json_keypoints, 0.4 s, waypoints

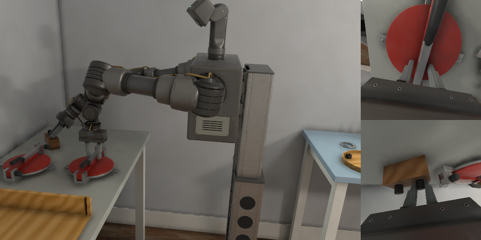R 820 -160 71, 57 41 -71, -58 82 0, 20. L 552 -3 54, 1 0 -100, 100 1 1, 37. Base. Camera 48 1264 688, 10 -94 -33, -99 -11 4
{"right": {"points": [751.4, -209.0, 155.7, 831.9, -176.4, 70.5, 808.8, -143.8, 70.5]}, "left": {"points": [550.9, -2.7, 173.8, 580.0, -2.4, 53.9, 523.1, -2.7, 53.6]}, "base": [0.0, 0.0, 0.000]}

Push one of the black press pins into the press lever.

{"right": {"points": [750.7, -209.8, 197.8, 825.4, -169.0, 112.6, 813.6, -152.5, 112.6]}, "left": {"points": [550.7, 0.8, 224.4, 579.8, 1.2, 104.6, 522.9, 0.8, 104.3]}}
